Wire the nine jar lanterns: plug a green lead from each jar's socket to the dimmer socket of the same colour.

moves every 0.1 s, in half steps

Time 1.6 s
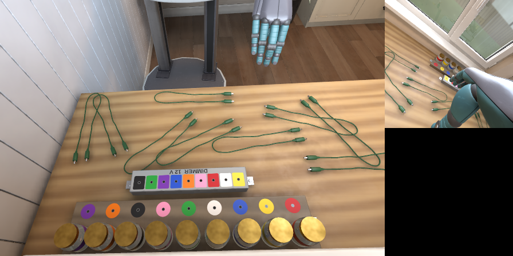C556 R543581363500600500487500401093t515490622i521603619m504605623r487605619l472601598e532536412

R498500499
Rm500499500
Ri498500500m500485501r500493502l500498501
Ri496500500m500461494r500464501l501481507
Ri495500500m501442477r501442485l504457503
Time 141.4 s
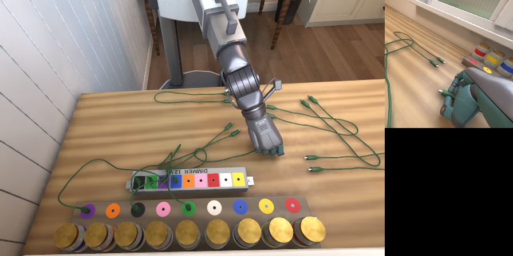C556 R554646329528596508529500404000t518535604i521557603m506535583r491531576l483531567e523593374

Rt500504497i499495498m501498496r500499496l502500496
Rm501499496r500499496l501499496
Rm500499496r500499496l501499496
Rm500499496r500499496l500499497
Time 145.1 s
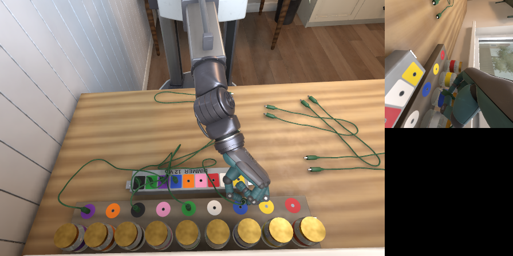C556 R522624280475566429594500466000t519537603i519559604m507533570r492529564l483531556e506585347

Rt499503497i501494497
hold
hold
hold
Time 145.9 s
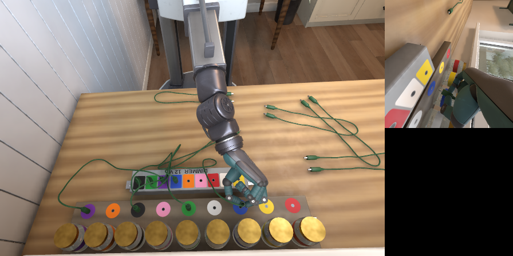C556 R522628279472552419594500467000t519537603i519559604m507533570r492529564l483531556e507592351

R496522499482500506500
R496520499489500504500
R496516499
R497510500
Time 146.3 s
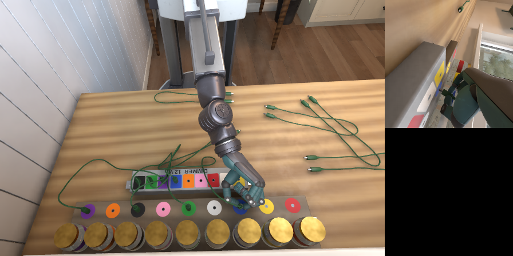C556 R521632279470545416594500467000t518537603i519559604m507533570r492529564l483531556e507599353

R500506503
R502506507
R502506510t500506495i502490494
R502506510t501508494i503488492
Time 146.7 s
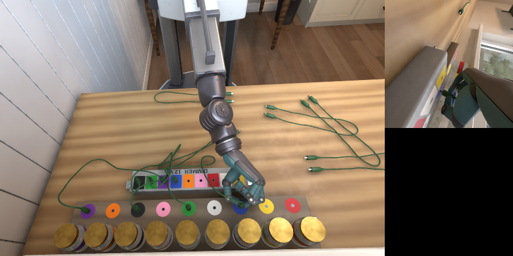C556 R522632281470545416594500467000t517537603i519558604m507533570r492529564l483531556e508600354

R502508504t502510493i503487491
R500508500t502512492i503485490
Rt503514490i504484489
Rt503516488i504483489
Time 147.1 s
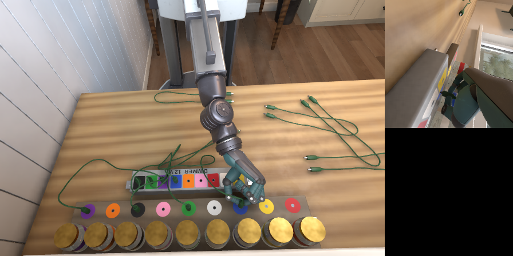C556 R522633281470545416594500467000t517537604i519557603m507533570r492529564l483531556e508600354

hold
Ri504484489
R498506499t504519485i505481486l500500501
R497510500t505523480i506478481
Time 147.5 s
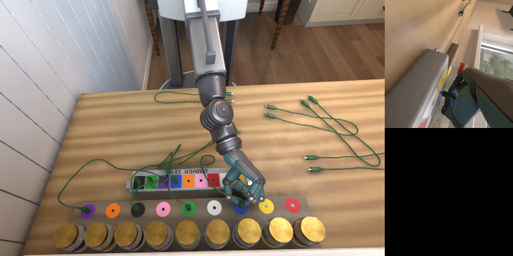C556 R522633281470545416594500467000t517537604i519557603m507533570r492529564l483531556e508600355

R499514502t505524479
R498518499t505527476i507475478
R498520493
R496522492
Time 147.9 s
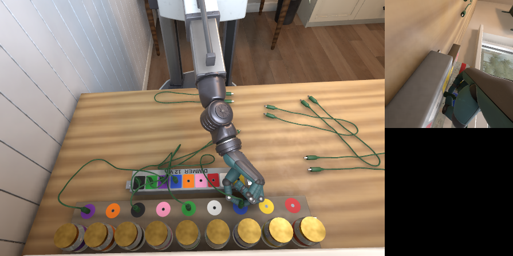C556 R522635281471545416594500467000t516538604i519557603m507533570r492529564l483531556e508602354

R497520495
Rt506526477i507474475
R498512499
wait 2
R498504499
